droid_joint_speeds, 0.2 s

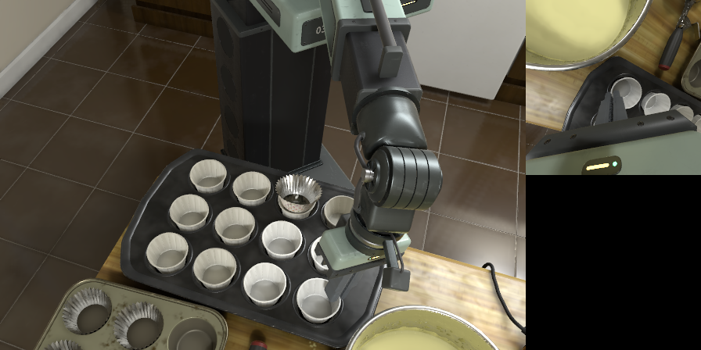R joints 24 96 -10 -87 -19, 608 -297 48, -2 -18 -98, -8 -98 18, 3. Torso joints 710. Camera 846 -535 729, -56 27 -78, 44 90 0

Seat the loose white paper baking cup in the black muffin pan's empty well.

[0.00, 0.000, 0.00, 0.00, 0.00, 0.84, 0.000]
